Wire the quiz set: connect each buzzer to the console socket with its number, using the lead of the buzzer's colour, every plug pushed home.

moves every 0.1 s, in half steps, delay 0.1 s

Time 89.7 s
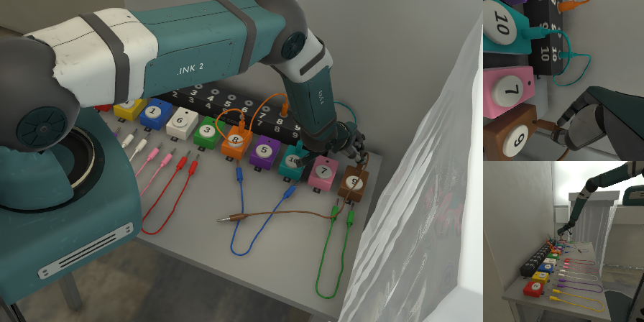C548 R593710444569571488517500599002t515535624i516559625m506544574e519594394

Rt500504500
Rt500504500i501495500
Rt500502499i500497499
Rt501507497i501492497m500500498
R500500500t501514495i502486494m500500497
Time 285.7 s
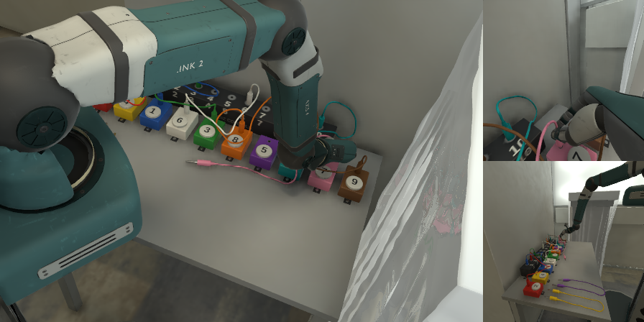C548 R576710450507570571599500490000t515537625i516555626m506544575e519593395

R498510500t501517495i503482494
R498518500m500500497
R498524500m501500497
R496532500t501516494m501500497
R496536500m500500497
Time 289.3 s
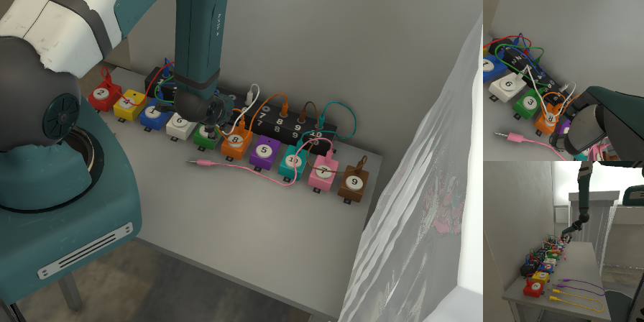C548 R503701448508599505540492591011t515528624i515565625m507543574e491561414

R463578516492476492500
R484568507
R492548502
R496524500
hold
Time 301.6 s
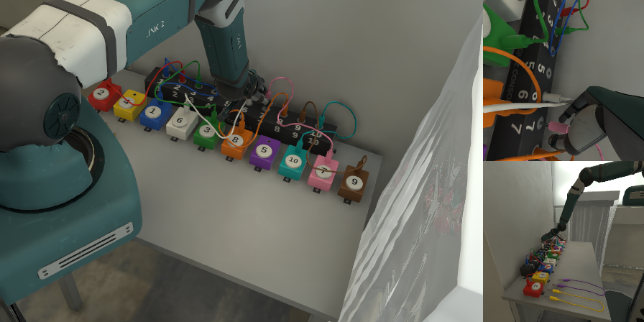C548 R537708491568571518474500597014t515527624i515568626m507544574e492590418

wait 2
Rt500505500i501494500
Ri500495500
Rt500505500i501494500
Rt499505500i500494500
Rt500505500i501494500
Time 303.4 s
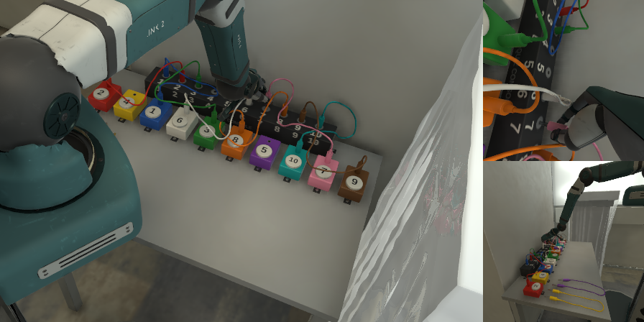C548 R537708491568571518474500597002t516535624i516558626m507544568e492590418

R502500500504502502500
Rm500500497
hold
hold
R502502500m500501498
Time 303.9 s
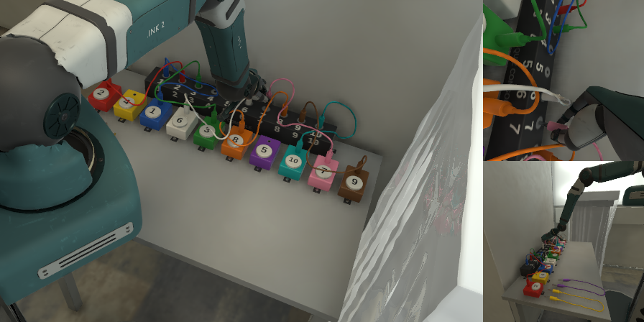C548 R537708491568571519475498597002t516535624i516558626m507544564e492591418

R502504500
R500506500
R500508498
R500512498500500500500
R500516498
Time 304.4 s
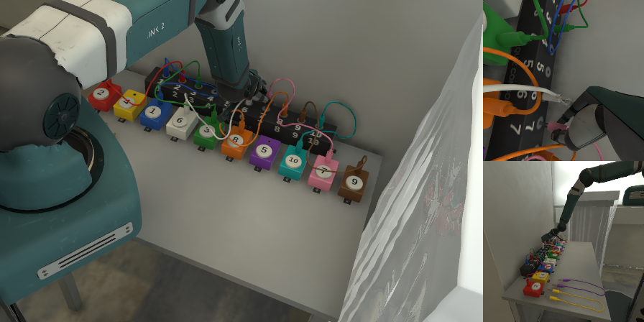C548 R537709491568571519475498597002t515535624i516558626m507545562e492591418

hold
hold
hold
hold
R502504498t503522492i504477490m500500501
R502500498t502512496i502488495m500499505
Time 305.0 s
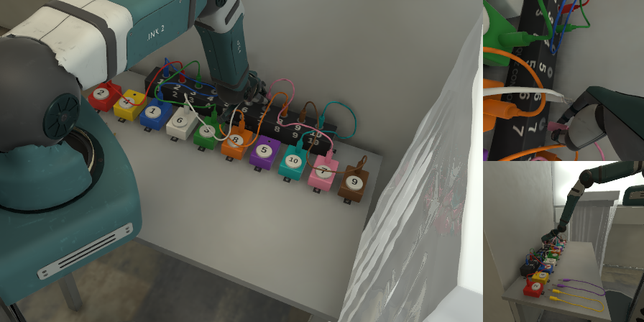C548 R537710491568571519476498597002t515535624i516558626m507545562e492593418

R500490498t501500500i500500499m499499508
R500480496498498498500t500496500i499505499m499499509
R500472498498498498500t499495500i499505500
R500472496498498498500i499505500m500499504
R500484498t499498500i499502500m500500502
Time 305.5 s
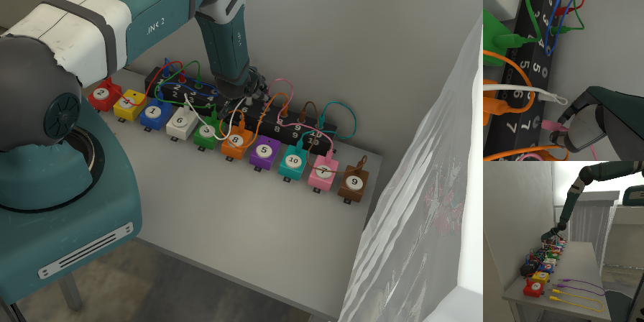C548 R537706491568571519475499597008t516531624i516563625m506544573e492589418

hold
Rt500501500i500499500
hold
Rt500505500i500496500
Ri500495500
Rt499505500i500495500
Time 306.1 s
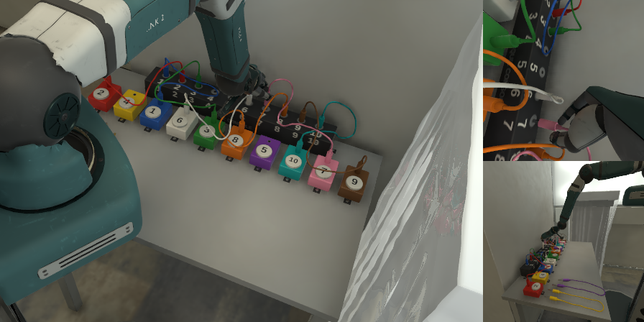C548 R537704490569570519474500597006t516532624i515562625m506544574e492586418

Rt500504500i501495500
Rt500504500i500499500
Rt500501500i500499500
Rt501505498i501494498
Rt501507498i502491498m500500497
hold
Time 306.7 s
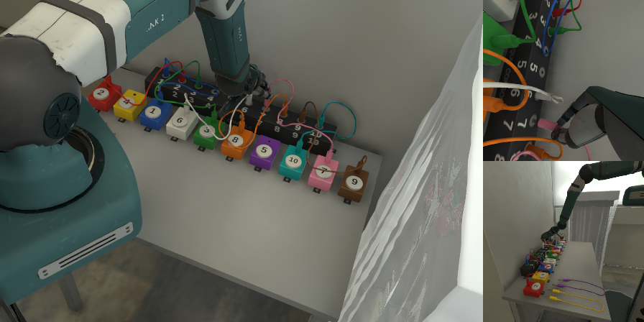C548 R537704490569570519474500597000t515536624i516559626m506544574e492586418

Rm500500497
R500502498t501507498i501492497m500500497
R500508498i501491497m500500497
R498516498t501509497i501490496m500500497
R498524498t501510496i502490496m500500497
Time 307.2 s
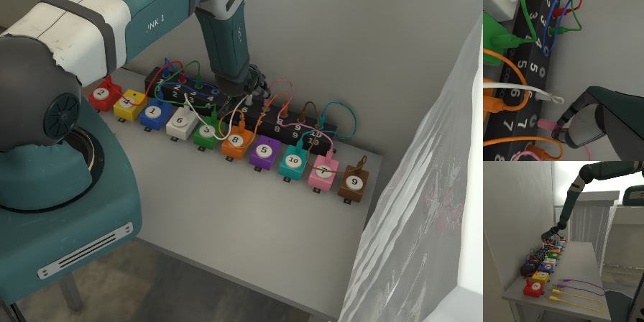C548 R537705491569570519474499597000t515537624i516556626m506544569e492587418

R498526496i502489496m500500497
R498530494m500500497
R498532494
R498528496t503511497i502487496m500501498
hold
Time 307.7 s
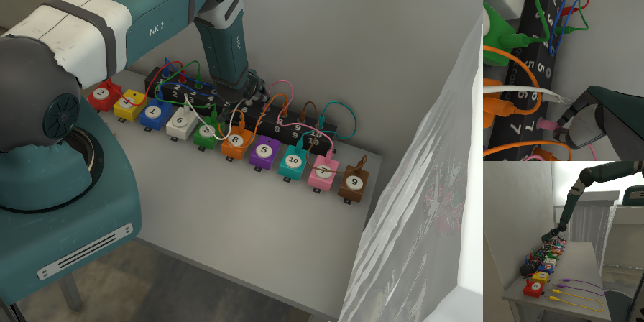C548 R537709491569570519474499597000t514538623i516557625m506544565e492591418

R498516494
Rt503512496i503486495m500500499
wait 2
R498510494t503510497i502488496
R498502494t502502499i500497498m500498503
R498502494t501492500i499507499m500499508
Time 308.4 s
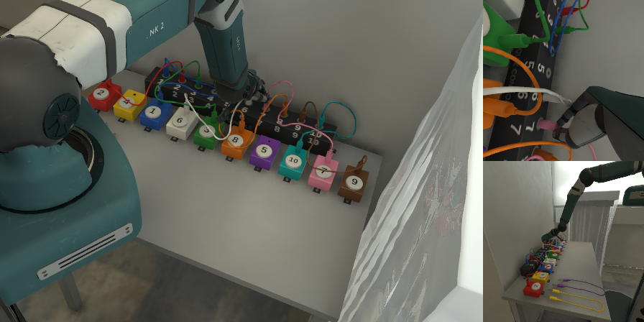C548 R537708491569570519474499597000t514538624i516557626m506545564e492591418

R496500494t501489501i499510500m500499509
R484486491498498500500t501488501i499510500m500500507
R469468488498496500500t500493500i499508500
R455448474500494500500t500497500i500506500m500500502
R446436457500494500500
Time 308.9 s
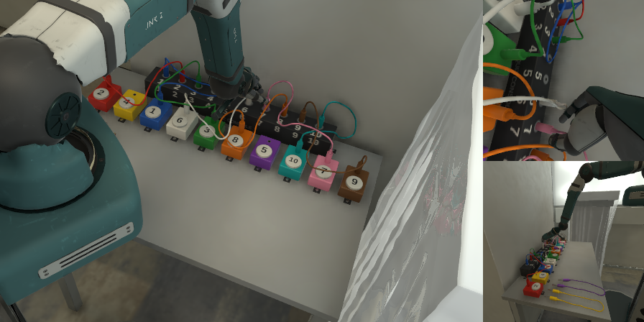C548 R532704488568571520472500596015t515526624i515568625m506543574e491585419

R443432435i500499500
R440438421500496500500t500501500i500497500
R420462428500492500500
R399486443500486500500
R386502458502482500500
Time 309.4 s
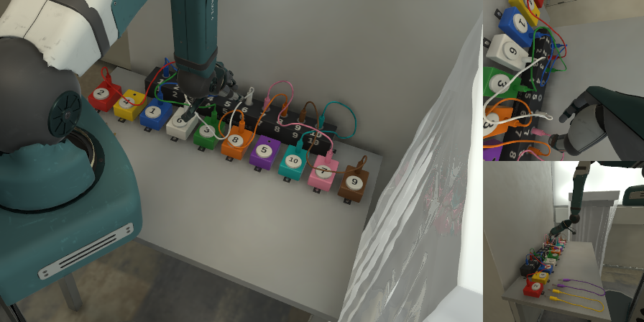C548 R512690471567571525466499594014t515527624i515568625m506543574e485564418

R382512470502480502500
R378518472500478502500
R377516474502476502500
R375516474502474502500
R377516474500472500500
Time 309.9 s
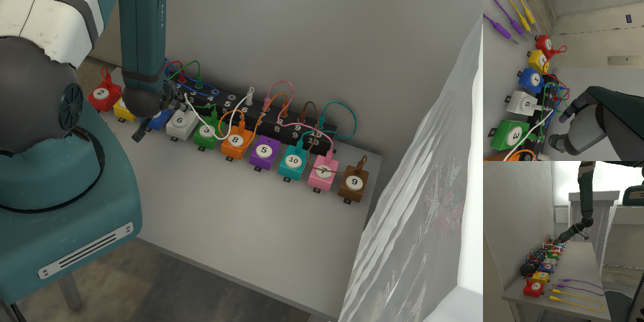C548 R480693463559571538448497585014t515527624i515568625m506543574e469565424

R377516474502472500500
R377516474502472502500
R374518472500470502500
R377522474500470502500
R391542477502472502500
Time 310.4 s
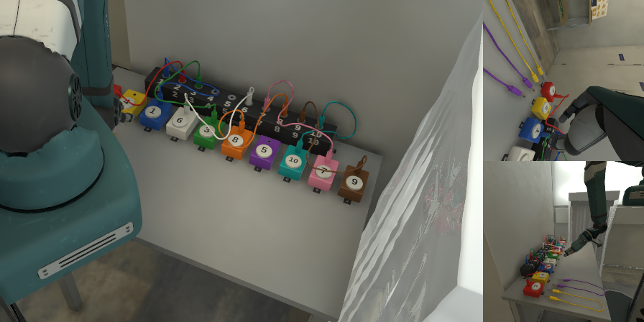C548 R447697456547571553427497568014t515527624i515568625m506543574e447571427

R409564481502476502500
R441580487500486502500
R474584493
R492572498
R496554498
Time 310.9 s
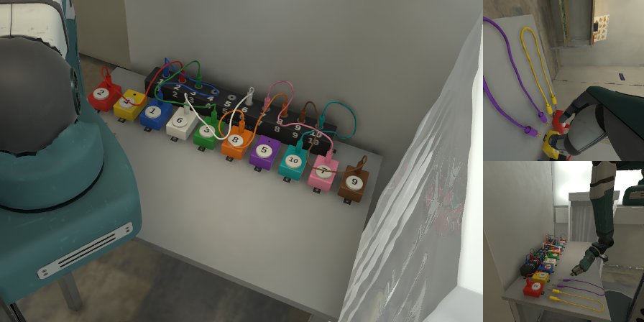C548 R431716453538571560418495558014t515527624i515568625m506543574e432589426

R496528498
R496508498500500500500
hold
hold
R511508515500504500500
R521518529500506500500
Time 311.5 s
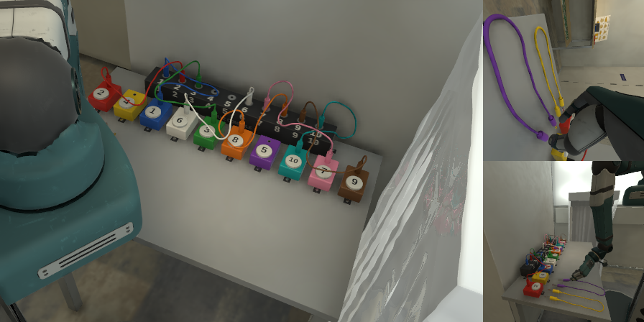C548 R431721453538571560418495557014t515527624i515568625m506543574e432596425

R524530533500508500500
R521536529500506500500
R513536517500504500500
R504530508
R500516500
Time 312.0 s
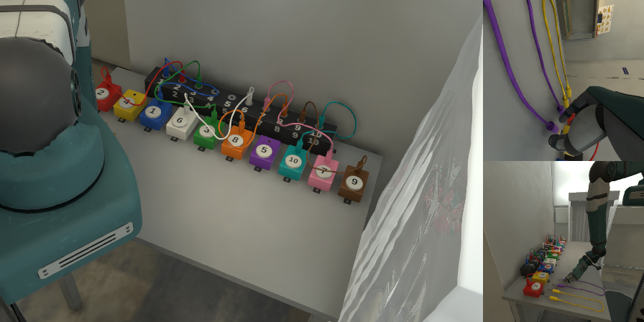C548 R436729460541571558421495562014t515527624i515568625m506543574e437603425

R500504500
Rt502499500
R500502500
Rt502504500i500495500
hold
Ri500495500
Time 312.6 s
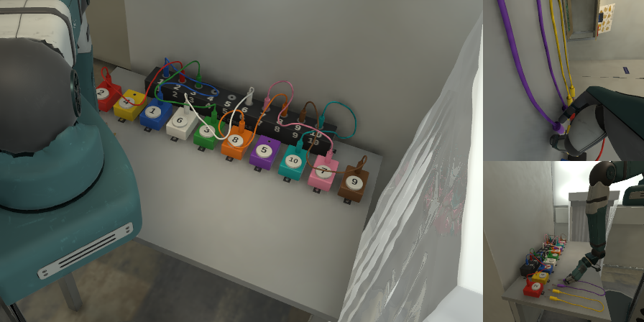C548 R436731460541571558422495562012t513528624i515565625m506543574e437605425

Rt502504500i500495500
Rt502504500i500495500
Rt502505500i500495500
Rt502503500i500498500
Rt502506499i501493498m500500499
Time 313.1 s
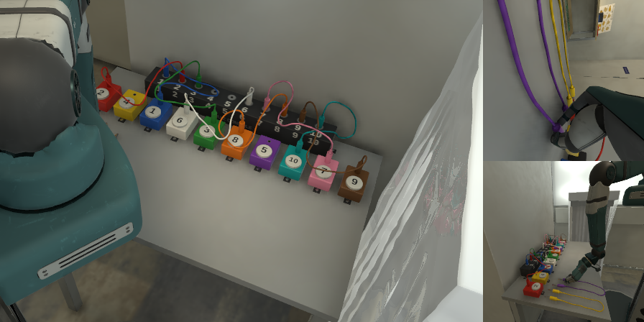C548 R436731460541571558422495562006t513531625i515560626m506543574e437605425

Rt503512496i502488495m500500497
Rt504517494i503483493
Ri503485494m500500497
Ri503484494m500500497
Rt503515495m500500497
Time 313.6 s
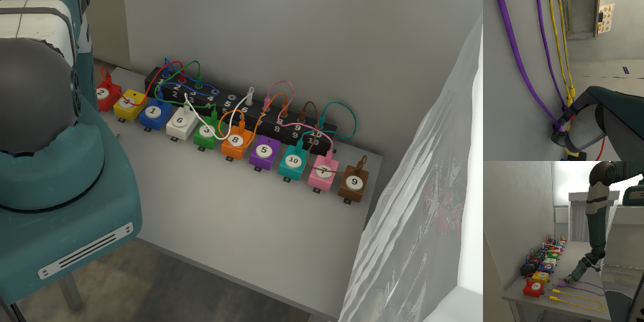C548 R436731460541571558422495562003t514534624i516558625m506544571e437605425

Rm500500497
hold
R500498498m500500497
R500480496
R500454496500500502500t502512496i502486495m500500497
R506428492498506508500t501507498i501491497m500500497
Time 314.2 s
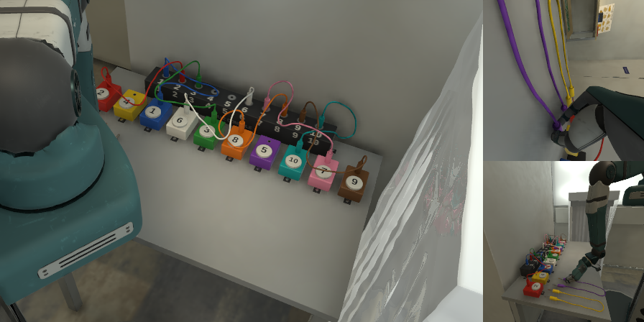C548 R436729460541571558422495562003t515534624i516558625m507544566e437603425

R517412483495514516500i501492498
R538416460493526524500t500508498i501490497m500501498
R559432437494536530500t500510497i501488496
R582454426494546534500t501512497i502486495
R599472429494556538500t501514496i503485494
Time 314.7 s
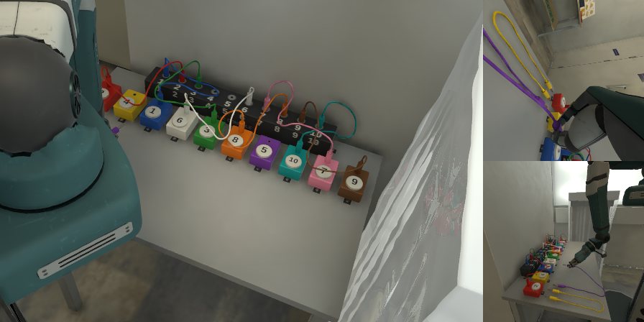C548 R443710451537580547436486575004t514533624i516559625m507545563e442584428

R607484435496562540500t501515496i503484494
R609490440498566540500t501515495
R607494445502568540500
R605496445504570540500
R603496445506570540500
